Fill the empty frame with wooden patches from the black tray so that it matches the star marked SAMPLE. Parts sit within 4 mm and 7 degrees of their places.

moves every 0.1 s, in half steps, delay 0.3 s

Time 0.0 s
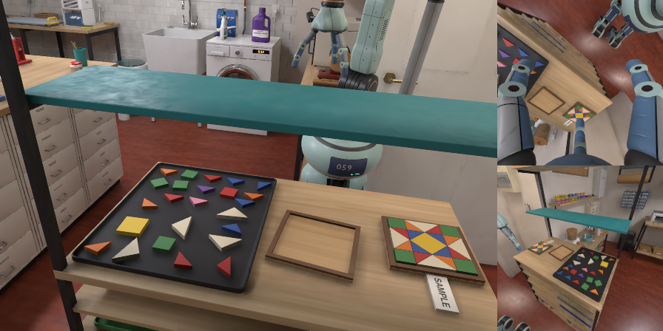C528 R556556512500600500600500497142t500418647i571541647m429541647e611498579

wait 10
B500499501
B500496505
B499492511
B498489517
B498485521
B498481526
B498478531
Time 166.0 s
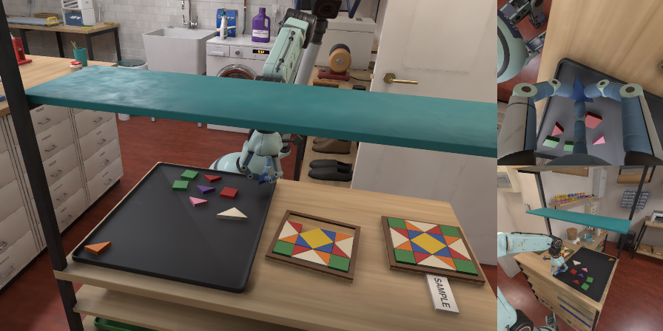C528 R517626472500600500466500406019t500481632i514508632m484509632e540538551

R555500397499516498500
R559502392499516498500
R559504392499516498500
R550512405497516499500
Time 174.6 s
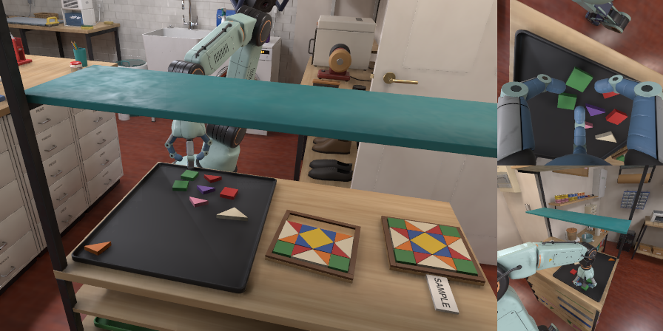C528 R463624485500600500595500469048t500468632i528516633m472516632e505538558

hold
hold
hold
R498512501t500498502i501501502m499501502
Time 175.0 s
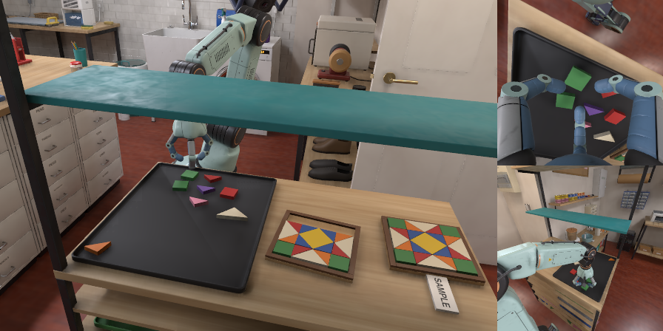C528 R464624485500600500595500469048t500468632i528516633m472516632e505538558

R498524501
R497530499m499501502
R497526499
R497524502
R497522502
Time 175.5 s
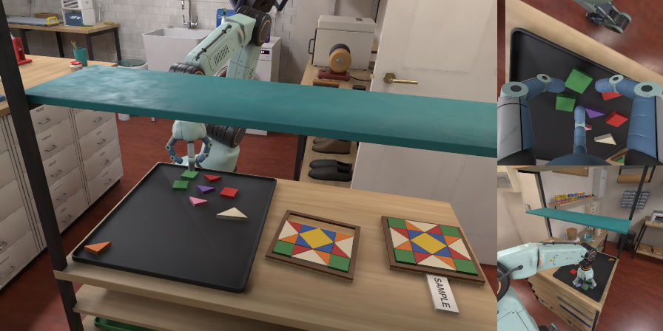C528 R464627485500600500595500469051t500467634i529517635m471516634e504538557

R498518501
R499514498
R500510500500502500500
R500506500
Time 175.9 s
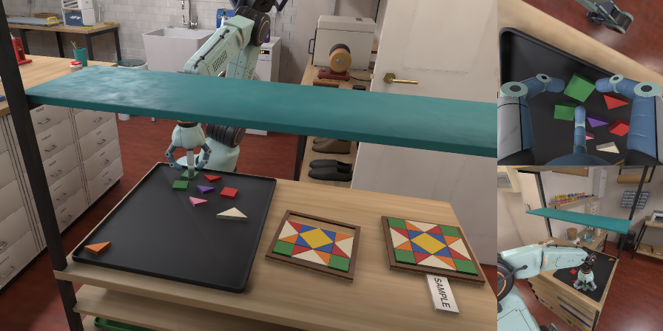C528 R463632486500600500595500470051t500466634i529517635m471517635e504538555

hold
R500502500
hold
hold
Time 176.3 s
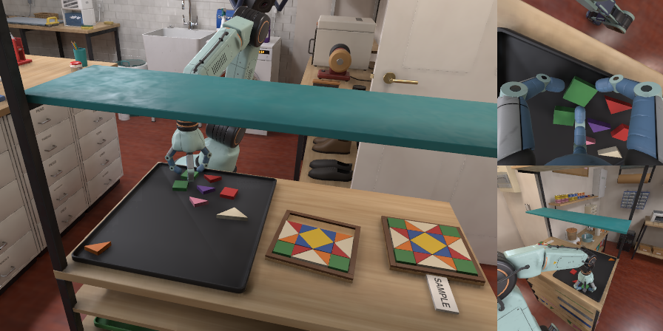C528 R463634486500600500595500469051t500466634i529517635m471517635e503538555

Rt500506498i496498498m504498498
hold
Rm504498498
Ri496497499m505497499
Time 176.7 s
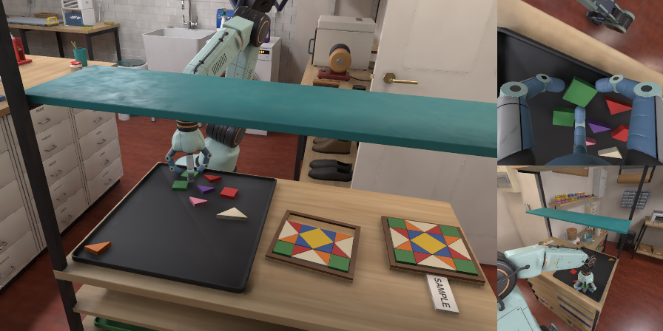C528 R463634486500600500595500469049t500468634i528517634m472516634e503538555

Rt500499500i499499499m501500499
Rt500499500
Rt500506500
Rt500505500
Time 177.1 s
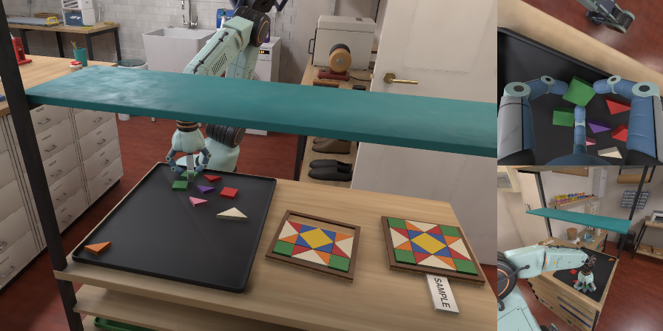C528 R463634486500600500595500469042t500472633i526514633m475514633e503538555

Rt500505500
Rt500499499i497499499m503498499
Rt500500499i494497498m506496498
Ri494497497
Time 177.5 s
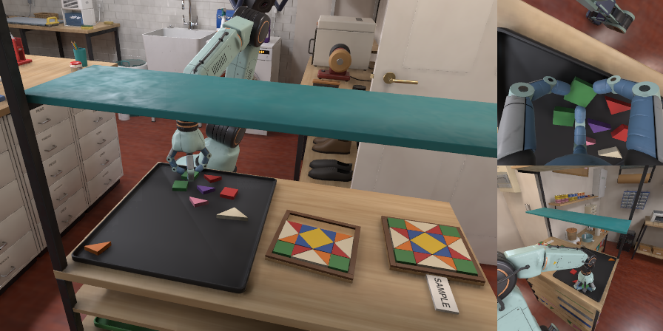C528 R463634486500600500595500469040t500476633i526514633m474515632e503538555

R500498500t500502498
R500492500i493497497m507497497
R500482500t500503498i492497496m508497496
R500474500t500503499
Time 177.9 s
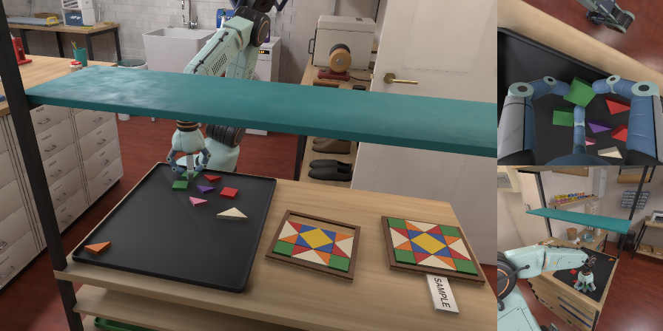C528 R463634486500600500595500469039t500475632i526513632m474513633e503538555

R503470498
R518466488500508500500
R536464479500516500500
R556476468500524500500
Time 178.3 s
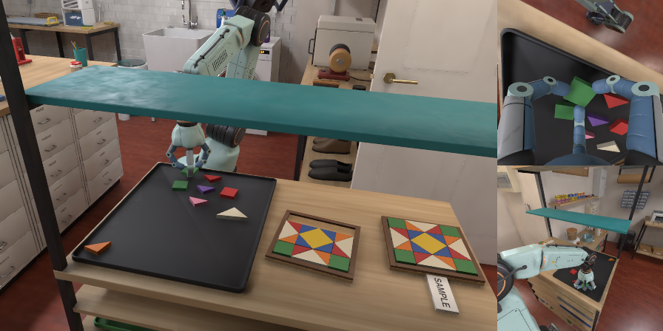C528 R463629485500600500595500469039t500475631i526513632m474513632e504538557

R574492456500534500500
R594500446502542499500
R607500437501548497500
R615500432499552498500
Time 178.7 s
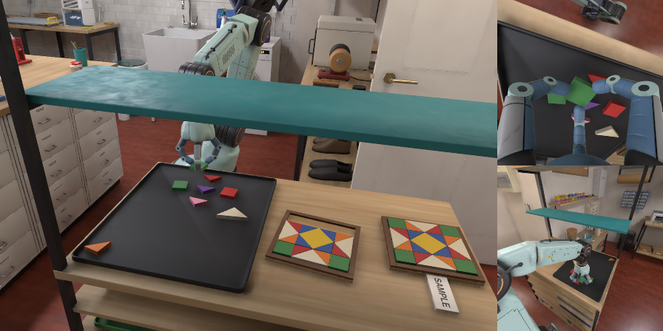C528 R475624478499600500588501452039t500475632i526513632m474513632e505538557

R615500432499552498500
R614502433499552498500
R615502432499554498500
R614502433499552498500
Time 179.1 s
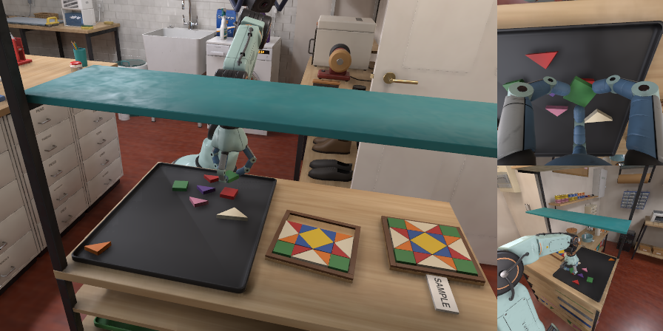C528 R498624464499600500564501423039t500475632i526513632m474513632e506540548

R614502433498552497500
R614502433498552497500m509498496
R614500433499552498500
R615502432499552498500
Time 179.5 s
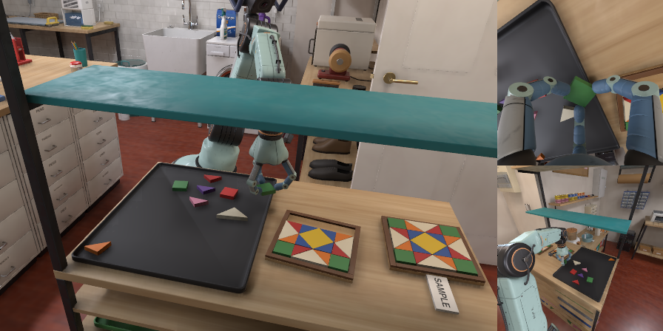C528 R523624449499600500530501404039t500475632i526513632m474513632e511546534

R613504431499552498500i491498497
R599512440499544498500
R584520450498538497500t500502499
R563524461498530497500
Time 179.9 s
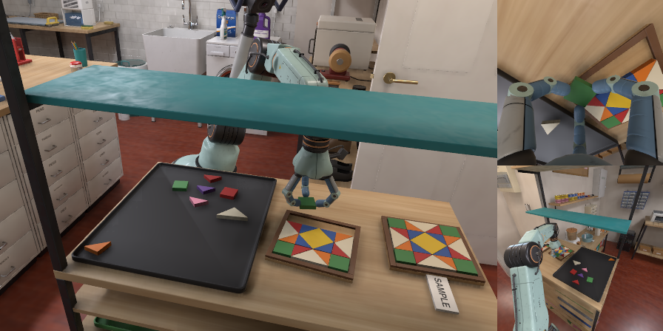C528 R547624434499600500491500400039t500476632i526513632m474514632e520559516

R545522470499522498500
R527514482499512498500i491498496
R512508492
R502502496
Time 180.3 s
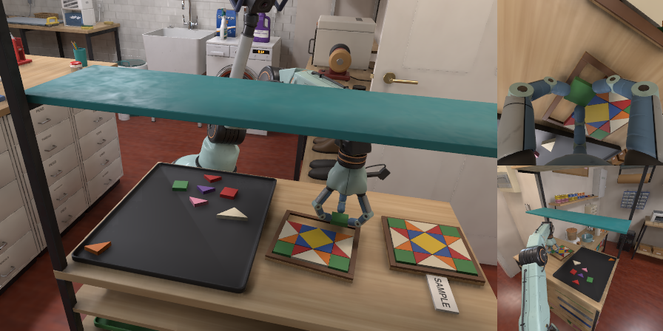C528 R562628426499600500468500405039t500476631i526513633m474514632e526574504

hold
hold
hold
hold
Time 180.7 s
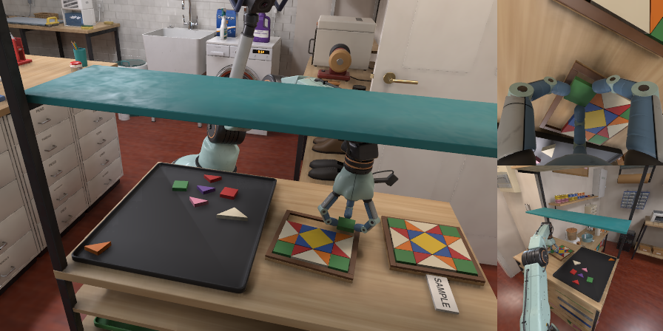C528 R563629424500600500466500406039t500476631i526513633m474514632e527576503

R502500499502502499500
R503500498
R502502496503502501500
hold
R500504500500500500500
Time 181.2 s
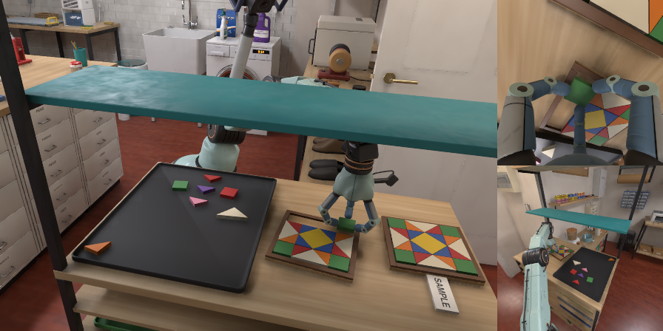C528 R564629424500600500466501406039t500476631i526513633m474514632e527577502

R500506500t500502500
R500508500
R498506497i490498496
R498504497
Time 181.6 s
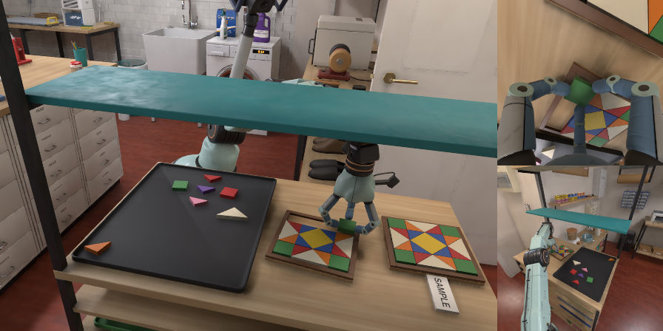C528 R564630424500600501465501406039t500476632i526513633m474514632e527578501

R499508498
R500510500
R500510500
hold
